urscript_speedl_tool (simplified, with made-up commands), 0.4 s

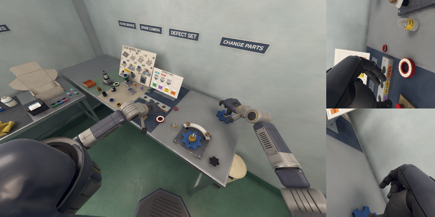R 393 526 486, 7 90 42, -27 -39 88, 36, tips 15 12 124, 15 82 125, 6 44 74, -10 40 66, -22 39 60. L -76 521 449, -23 82 52, -91 0 -41, 35, tips 15 -22 125, 24 -72 125, 7 -72 125, -10 -40 66, -21 -39 60. Base. Camera 1511, 0 73 68, 100 0 0

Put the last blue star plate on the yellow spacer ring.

right: speedl(in_tool([-0.120, -0.029, 0.092, 0.71, -0.79, -0.40]), a=5)
right: rq_move(160)
right: set_thumb([0.000, 0.000, 0.000])
right: set_index([0.000, 0.000, 0.000])
right: set_middle([0.000, 0.000, 0.000])
right: set_ring([0.000, 0.000, 0.000])
right: set_little([0.000, 0.000, 0.000])
left: speedl(in_tool([0.000, 0.000, 0.000, 0.00, 0.00, 0.00]), a=5)
left: rq_move(162)
left: set_thumb([0.000, 0.000, 0.000])
left: set_index([0.000, 0.000, 0.000])
left: set_middle([0.000, 0.000, 0.000])
left: set_ring([0.000, 0.000, 0.000])
left: set_little([0.000, 0.000, 0.000])
set_base([0.000, 0.000, 0.000])
